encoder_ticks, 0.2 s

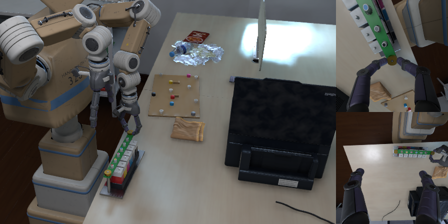R joints 153 36 -113 125 -75 49 86, 280 -249 385, 0 0 -100, 0 100 0, 126, tips 0 -74 146, 0 74 147. L joints 113 -15 -125 108 -45 9 -171, 269 29 113, 0 0 -100, -93 36 0, 19, tips 0 18 146, 0 -17 146. Torso joints 501. Base. Camera 734 -1260 1094, -20 81 -55, 97 25 2
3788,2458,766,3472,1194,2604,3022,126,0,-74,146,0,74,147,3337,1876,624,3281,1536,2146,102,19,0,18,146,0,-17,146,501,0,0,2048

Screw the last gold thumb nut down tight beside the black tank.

3788,2458,767,3472,1194,2604,3022,126,0,-74,146,0,74,147,3338,1878,625,3281,1535,2148,106,5,0,15,145,0,-12,145,501,0,0,2048
